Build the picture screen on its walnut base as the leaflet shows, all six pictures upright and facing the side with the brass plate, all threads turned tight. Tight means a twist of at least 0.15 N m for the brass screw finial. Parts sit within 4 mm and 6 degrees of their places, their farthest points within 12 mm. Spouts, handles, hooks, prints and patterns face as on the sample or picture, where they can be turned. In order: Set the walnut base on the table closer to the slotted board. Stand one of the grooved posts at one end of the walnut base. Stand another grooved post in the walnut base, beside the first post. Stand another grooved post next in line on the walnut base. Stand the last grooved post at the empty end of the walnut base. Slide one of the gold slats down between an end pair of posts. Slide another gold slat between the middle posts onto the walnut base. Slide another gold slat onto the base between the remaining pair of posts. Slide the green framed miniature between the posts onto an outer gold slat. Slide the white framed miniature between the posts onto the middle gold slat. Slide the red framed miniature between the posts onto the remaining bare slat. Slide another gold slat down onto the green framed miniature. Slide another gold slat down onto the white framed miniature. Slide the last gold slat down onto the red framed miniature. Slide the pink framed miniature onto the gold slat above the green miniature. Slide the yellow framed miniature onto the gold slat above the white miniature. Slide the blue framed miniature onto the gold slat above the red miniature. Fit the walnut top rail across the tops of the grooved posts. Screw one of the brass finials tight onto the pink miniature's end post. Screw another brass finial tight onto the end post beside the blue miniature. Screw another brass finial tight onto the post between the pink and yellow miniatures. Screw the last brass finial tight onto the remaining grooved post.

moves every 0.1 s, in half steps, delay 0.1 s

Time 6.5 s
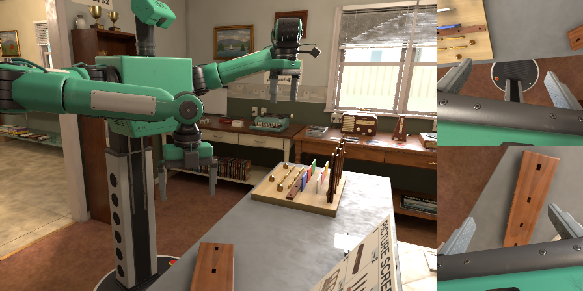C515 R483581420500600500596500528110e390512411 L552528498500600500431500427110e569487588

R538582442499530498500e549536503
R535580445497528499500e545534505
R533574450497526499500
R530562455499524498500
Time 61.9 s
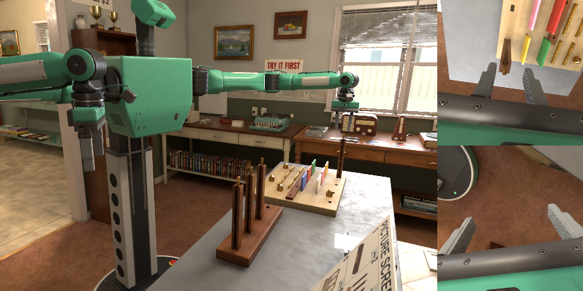C515 R428556419500600500520500402110e335513426 L640568581499600499411500546041e567518639

L507498510e502500493
hold
hold
hold
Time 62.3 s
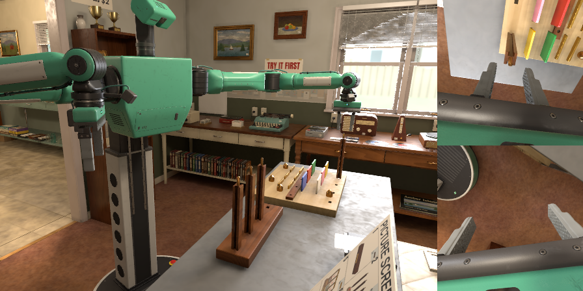C515 R428556419500600500520500402110e335513426 L642568582499600499411500546041e567518639

hold
hold
L496498499
hold
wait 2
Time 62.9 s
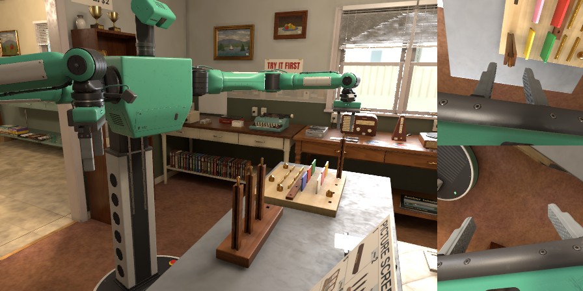C515 R428556419500600500520500402110e335513426 L642568582500600499411500546041e567518639

L497514499
L497532499
L496550499
L496558499
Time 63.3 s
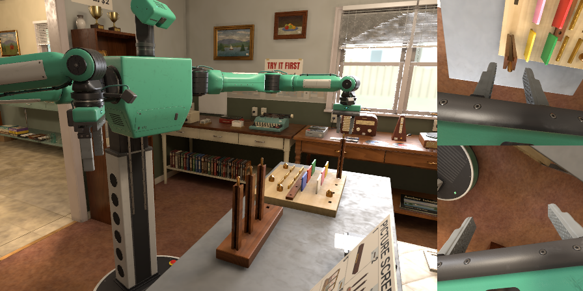C515 R428556419500600500520500402110e335513426 L642573582500600499411500546041e567519638

L496560499
L498558501
L498550501
L498538501
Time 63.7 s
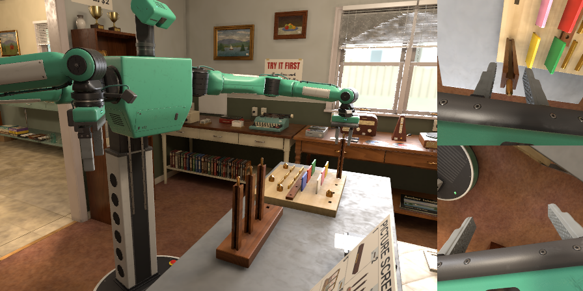C515 R428556419500600500520500402110e335513426 L642586582499600499411500546041e567523638

L497528499
L498518501
L496508501
hold
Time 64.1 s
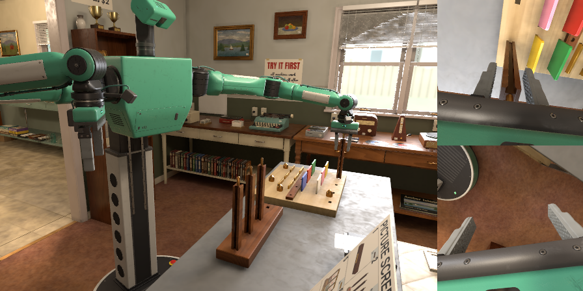C515 R428556419500600500520500402110e335513426 L642592582499600499411500546041e567525638

hold
L498498501500500500460
hold
hold
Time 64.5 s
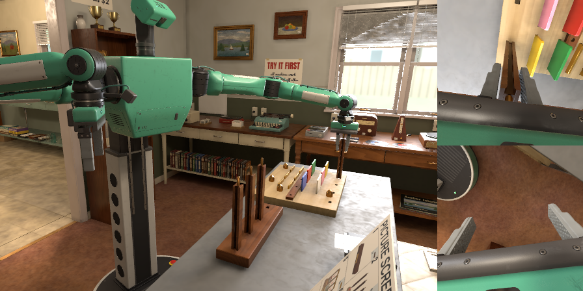C515 R428556419500600500520500402110e335513426 L641592582499600499411500546021e567526638

hold
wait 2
L498476501e503490495
L497454499e500478500
L490438495
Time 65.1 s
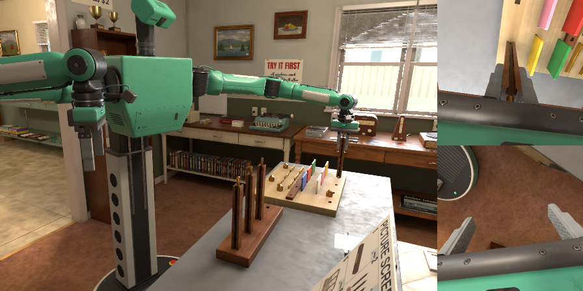C515 R428556419500600500520500402110e335513426 L642588581499600499411500546021e567523638

L479434488
L461430470
L443434453
L429438440
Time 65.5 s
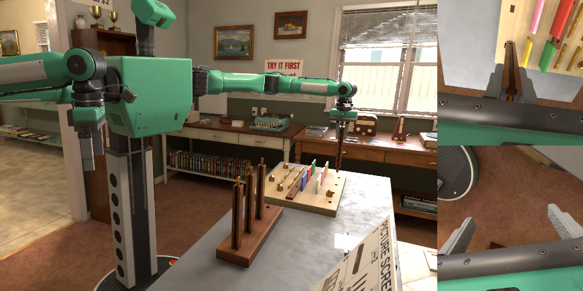C515 R428556419500600500520500402110e335513426 L634574576500600499411500546021e566520640

L421446435498500501500
L415466430
L412484427e508492485
L412496425
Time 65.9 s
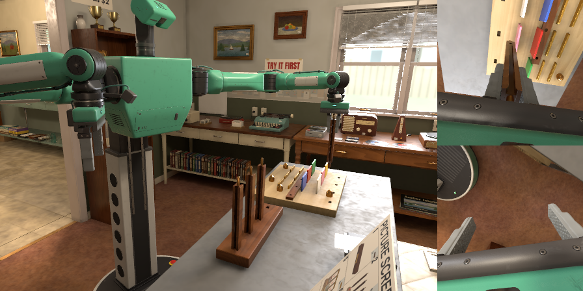C515 R428556419500600500520500402110e335513426 L619567563500600499411500546021e566519641

L410498426
L410500426
L410498426
L410498426
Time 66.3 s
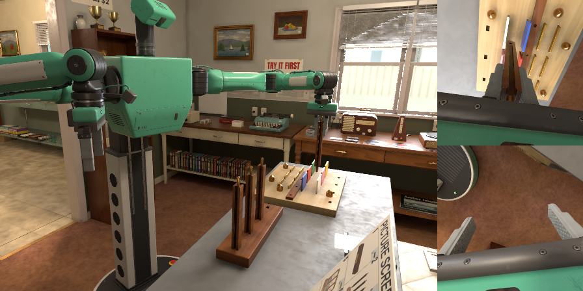C515 R428556419500600500520500402110e335513426 L601567547500600499411500546021e568518636

L410500427e516496451
L413504429
L412508427
L411518429501498502500
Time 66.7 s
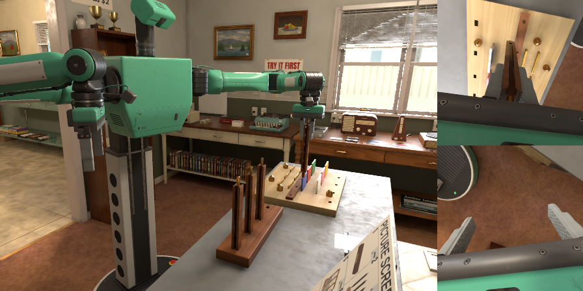C515 R428556419500600500520500402110e335513426 L582568532500600499411500546021e571518627

L413522429
L413524431e510512424
L413524431e507508422
L416522434
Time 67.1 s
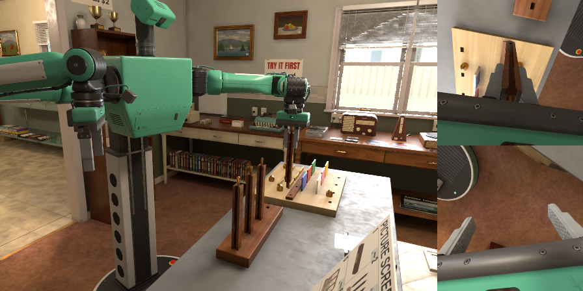C515 R428556419500600500520500402110e335513426 L564573517499600500411499545021e574521612

L421520437
L433516448
L447514458
L462510472
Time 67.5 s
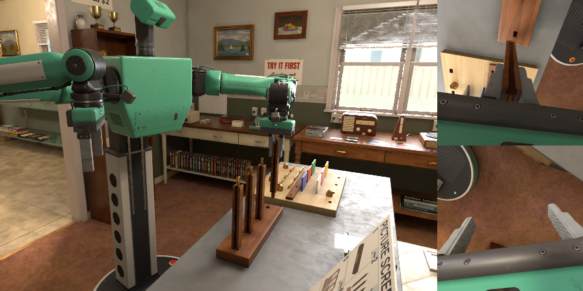C515 R427556419500600500520500402110e335513426 L548577504499600500411499545021e574523595

L476506482
L487500493
hold
hold
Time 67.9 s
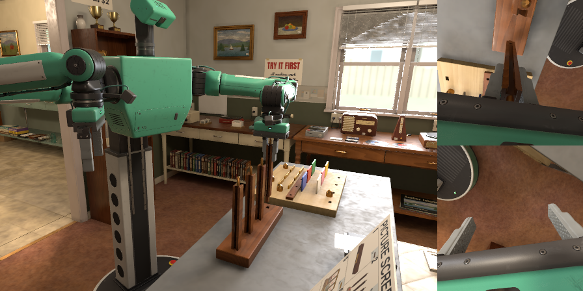C515 R427556419500600500520500402110e335513426 L544578500499600500411499545021e573525589

L501498504
hold
hold
L501498504
L504500505
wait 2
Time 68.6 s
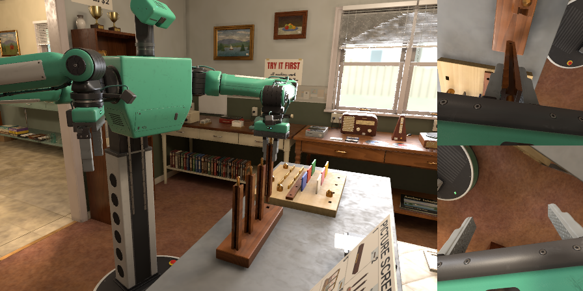C515 R427556419500600500520500402110e335513426 L544579500499600500411499545021e573525590

hold
L500510508
L504524513
L504528513e500506506
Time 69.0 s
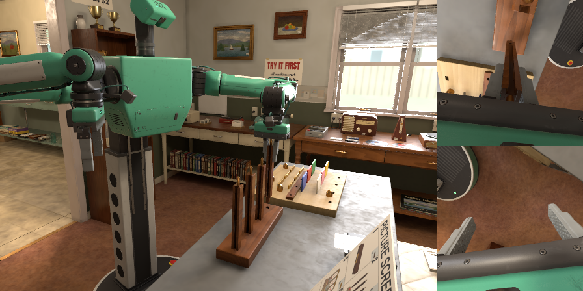C515 R427556419500600500520500402110e335513426 L545580501499600500411499545021e573525590

L500522508
L499516504
L499516503
L501520502
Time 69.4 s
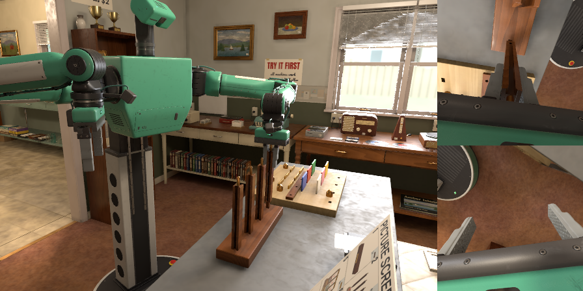C515 R427556419500600500520500402110e335513426 L545585502499600500411499545021e573527591

L501526504
L499534504
L499540504
L501542502
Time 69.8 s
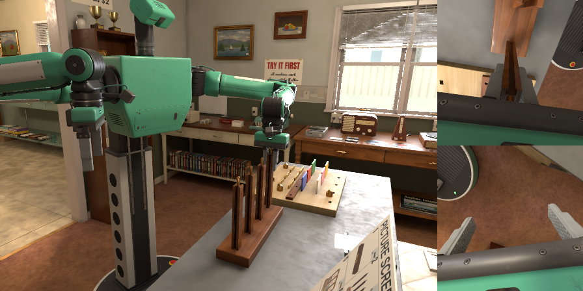C515 R427556419500600500520500402110e335513426 L545589502500600499411500545021e573529591

L501538502
hold
L500524506
hold
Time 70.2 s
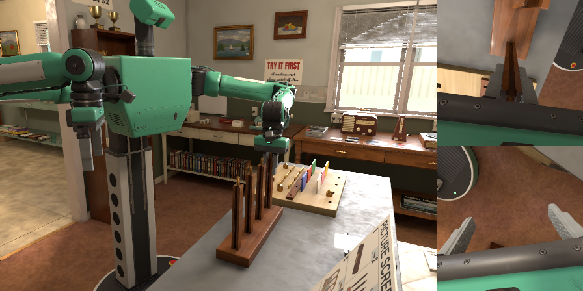C515 R427556419500600500520500402110e335513426 L545592502499600499411500545021e573531591

hold
L501516504
L501508504
L501502504
L501498504502502499520
hold
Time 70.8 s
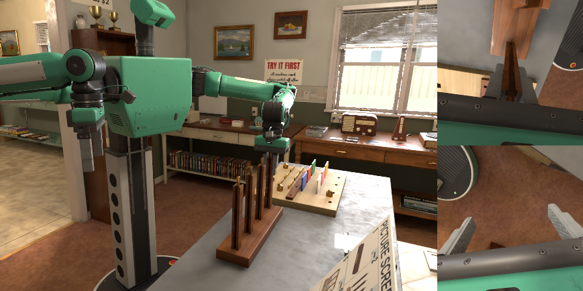C515 R428556419500600500520500402110e335513426 L545591502499600500411499545033e573531591

L499498504
hold
L499494503
L499478503
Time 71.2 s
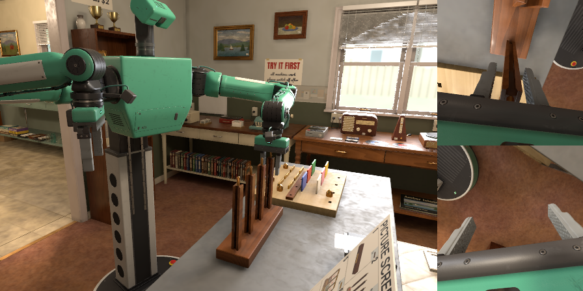C515 R427556419500600500520500402110e335513426 L545591502499600500411499546041e573530591

L499456503
L501430502
L501412504e504456499
L502412508
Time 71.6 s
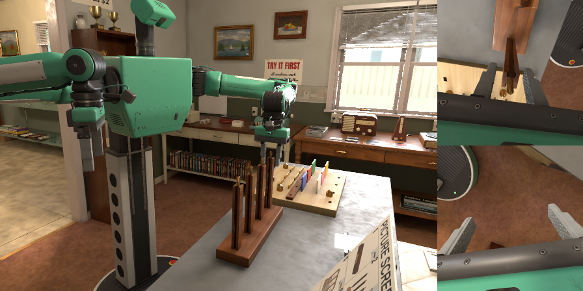C515 R427556419500600500520500402110e335513426 L545578502499600500411499546041e573524591

L504426513500498500478
L511450528
L516474545
L523500560
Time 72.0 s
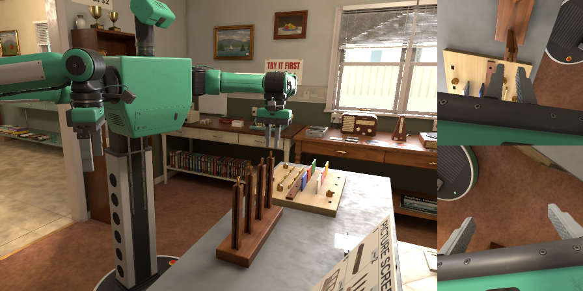C515 R427556419500600500520500402110e335513426 L547567507500600500411500545019e574519597

L529524573
L531548580
L532566582e492522588
L531574585e488518588
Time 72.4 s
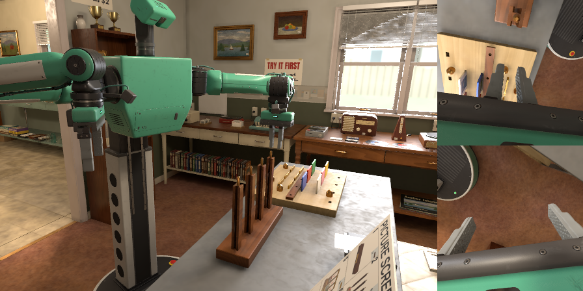C515 R427556419500600500520500402110e335513426 L553574521499600500411499545019e574522609

L530574583
L532572582
L533574584
L530574583
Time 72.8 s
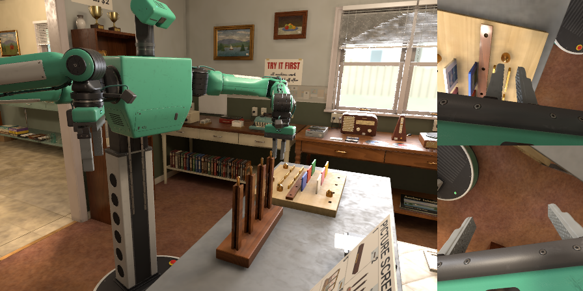C515 R428556419500600500520500402110e335513426 L561592540499600500411499545019e569527632

L530572583
L531568580
L528564575499502498500
L524556562
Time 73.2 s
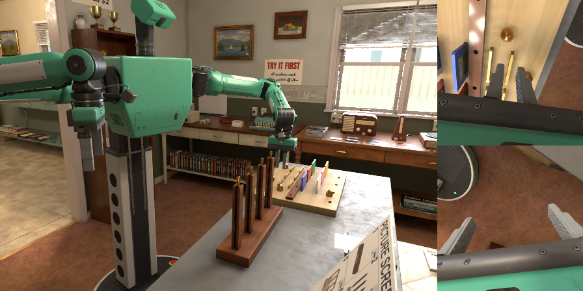C515 R428556419500600500520500402110e335513426 L566605554499600500411499545019e564528644

L518544551500500500500
L514530538
L508520525
L504508511
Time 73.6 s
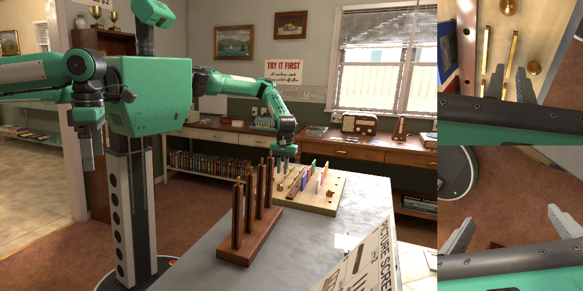C515 R428556419500600500520500402110e335513426 L570614564499600499411499545019e560528651

hold
hold
L498498501
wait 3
L496498499
hold
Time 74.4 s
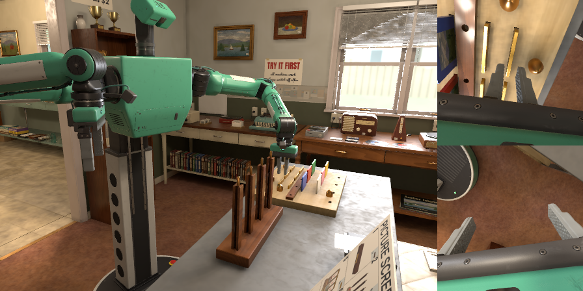C515 R428556419500600500520500402110e335513426 L570615565499600500411499545019e560528652

hold
hold
L498514501
L498528501
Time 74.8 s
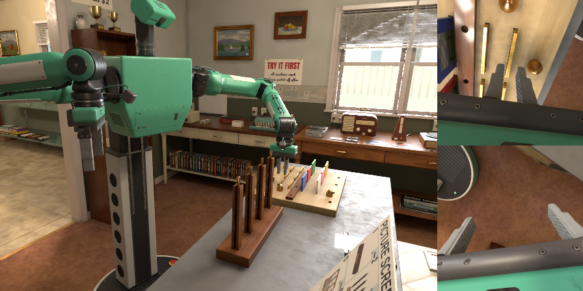C515 R428556419500600500520500402110e335513426 L570615564499600499411499545019e560528652

L498530501
L499526503
L499522503e505502490
L498516501
